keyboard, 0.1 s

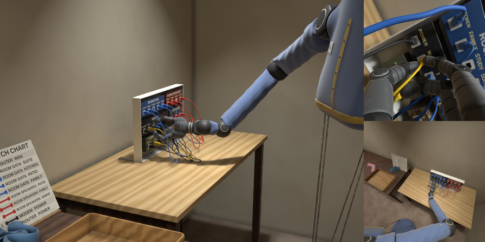R -141 583 2276, -96 7 27, 7 -88 47, 0, tips 0 -20 170, 15 5 171, -15 -25 119. Base. Camera 1573, 0 23 97, 100 0 0

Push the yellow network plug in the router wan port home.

> a1
